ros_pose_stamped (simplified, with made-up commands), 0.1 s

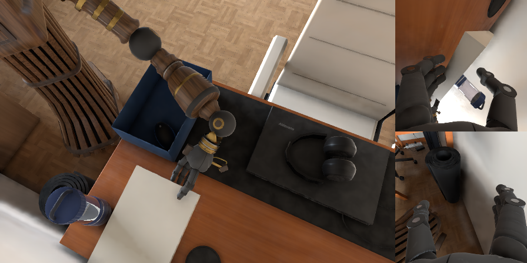R 255 -277 -3, 71 32 -62, 47 -88 9, 126, tips 0 -75 145, 23 74 147, 0 74 147, -23 74 147. L 665 395 73, 45 -74 -50, 66 -10 74, 62, tips 0 40 145, 23 -39 146, 0 -39 146, -23 -39 146. Camera 827 432 891, -36 8 -93, 34 94 -5
right_pose: {position: {x: 0.2552, y: -0.2773, z: -0.0028}, orientation: {x: -0.869, y: -0.239, z: -0.428, w: 0.065}}
right_gripper: {position: 0.1261}
right_thumb: {thumb_x: 0.0000, thumb_y: -0.0753, thumb_z: 0.1451}
right_index: {index_x: 0.0230, index_y: 0.0736, index_z: 0.1467}
right_middle: {middle_x: 0.0000, middle_y: 0.0736, middle_z: 0.1467}
right_ring: {ring_x: -0.0230, ring_y: 0.0736, ring_z: 0.1467}
left_pose: {position: {x: 0.6647, y: 0.3950, z: 0.0732}, orientation: {x: 0.741, y: 0.447, z: 0.002, w: 0.501}}
left_gripper: {position: 0.0616}
left_thumb: {thumb_x: 0.0000, thumb_y: 0.0405, thumb_z: 0.1448}
left_index: {index_x: 0.0230, index_y: -0.0388, index_z: 0.1464}
left_middle: {middle_x: 0.0000, middle_y: -0.0388, middle_z: 0.1464}
left_ring: {ring_x: -0.0230, ring_y: -0.0387, ring_z: 0.1461}

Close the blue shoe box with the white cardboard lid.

right_pose: {position: {x: 0.2555, y: -0.2775, z: -0.0031}, orientation: {x: -0.869, y: -0.238, z: -0.428, w: 0.065}}
left_pose: {position: {x: 0.6658, y: 0.3935, z: 0.0766}, orientation: {x: 0.756, y: 0.392, z: 0.005, w: 0.525}}
left_gripper: {position: 0.0623}
left_thumb: {thumb_x: 0.0000, thumb_y: 0.0416, thumb_z: 0.1450}
left_index: {index_x: 0.0230, index_y: -0.0395, index_z: 0.1466}
left_middle: {middle_x: 0.0000, middle_y: -0.0385, middle_z: 0.1466}
left_ring: {ring_x: -0.0230, ring_y: -0.0326, ring_z: 0.1457}
